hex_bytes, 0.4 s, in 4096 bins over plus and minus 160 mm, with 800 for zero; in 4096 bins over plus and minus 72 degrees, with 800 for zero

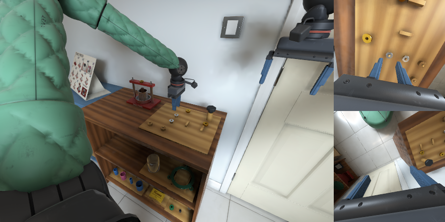R 347 150 377, 0 100 0, -74 0 68, 110. L 49 378 637, -1 100 0, -48 0 -87, 37. Camera 1260, 0 54 84, 100 0 0

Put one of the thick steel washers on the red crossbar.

8068017FC80080080000082D80A912800800800AB0
